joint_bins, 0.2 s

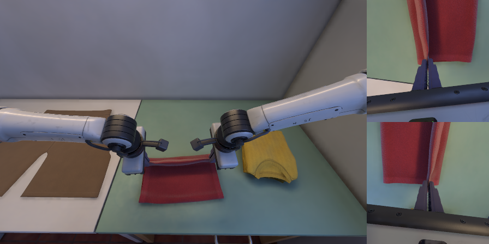R joints 107 25 -125 115 -105 57 -3, 439 -92 883, 26 3 -97, 96 13 26, 4. L joints 85 43 -102 125 -117 80 4, 410 157 882, 26 3 -97, -96 -13 -26, 4. Torso joints 390. Base. Head 3 45. Camera 151 4 1361, 70 4 -71, 5 -100 0

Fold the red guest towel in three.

125 129 124 141 108 129 148 0 125 126 121 138 114 130 143 0 128 128 128 128 128 128
